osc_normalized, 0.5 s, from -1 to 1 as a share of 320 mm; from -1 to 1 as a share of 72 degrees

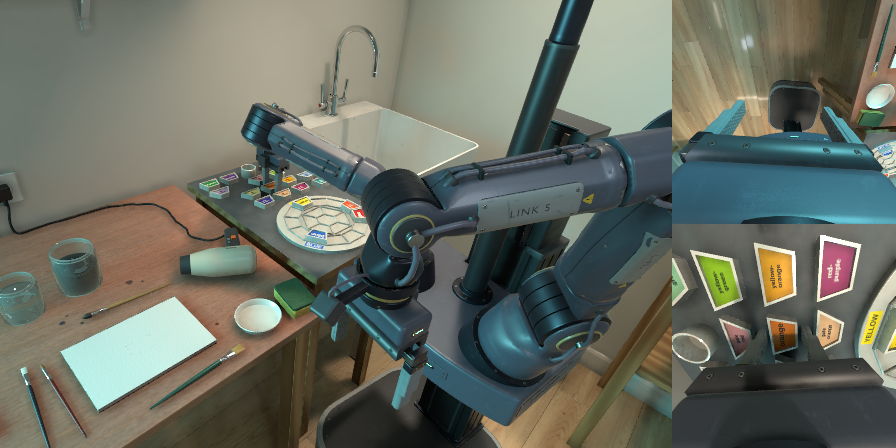R 67 -727 20, 1 0 -100, -16 99 0, 50. L 427 126 279, 0 0 -100, 0 -100 0, 110. Base. Camera 715 363 720, -55 -63 -55, -79 60 10

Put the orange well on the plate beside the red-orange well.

[-0.001, 0.000, -0.001, 0.000, 0.000, 0.000, 0.41, 0.000, 0.000, 0.000, 0.000, 0.000, 0.000, -1.00, 0.000, 0.000, 0.000]
